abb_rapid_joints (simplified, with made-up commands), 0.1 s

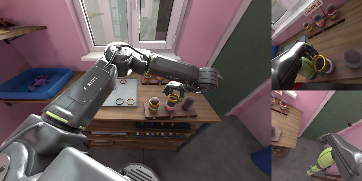R joints 117 69 -73 96 87 -98 26, 450 -385 354, 0 0 -100, 100 0 0, 96, tips 15 -12 123, 21 106 124, 4 106 125, -13 107 122, -28 104 102. L joints 106 -1 -103 83 -104 99 -59, 504 -33 133, -1 0 -100, -76 -65 1, 53, tips 15 -11 124, 21 -79 125, 4 -78 125, -12 -73 121, -28 -90 109. Torso joints 316. Base. Head 23 43. Camera 98 29 510, 67 29 -68, 39 -92 0
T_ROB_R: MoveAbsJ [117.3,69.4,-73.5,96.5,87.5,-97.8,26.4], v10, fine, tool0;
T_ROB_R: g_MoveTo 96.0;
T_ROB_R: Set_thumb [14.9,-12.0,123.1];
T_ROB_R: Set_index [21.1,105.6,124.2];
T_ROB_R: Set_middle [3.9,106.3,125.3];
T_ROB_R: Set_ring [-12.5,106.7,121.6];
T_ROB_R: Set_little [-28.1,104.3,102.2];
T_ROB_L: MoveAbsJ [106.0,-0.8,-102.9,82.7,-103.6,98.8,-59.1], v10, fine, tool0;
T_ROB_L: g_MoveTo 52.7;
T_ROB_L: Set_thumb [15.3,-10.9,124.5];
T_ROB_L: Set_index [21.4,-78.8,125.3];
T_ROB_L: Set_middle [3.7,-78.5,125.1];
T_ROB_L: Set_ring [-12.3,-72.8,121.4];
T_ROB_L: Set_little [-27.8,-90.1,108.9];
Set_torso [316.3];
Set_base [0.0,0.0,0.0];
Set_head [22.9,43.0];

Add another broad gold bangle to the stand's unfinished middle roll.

T_ROB_L: MoveAbsJ [103.2,-1.2,-105.0,83.0,-105.6,96.9,-57.2], v200, fine, tool0;
T_ROB_L: g_MoveTo 37.8;
T_ROB_L: Set_thumb [16.2,-22.8,123.5];
T_ROB_L: Set_index [21.0,-71.3,124.6];
T_ROB_L: Set_middle [4.2,-74.3,124.4];
T_ROB_L: Set_ring [-12.3,-72.7,121.4];
T_ROB_L: Set_little [-27.7,-90.2,109.0];
Set_base [0.0,0.1,0.0];
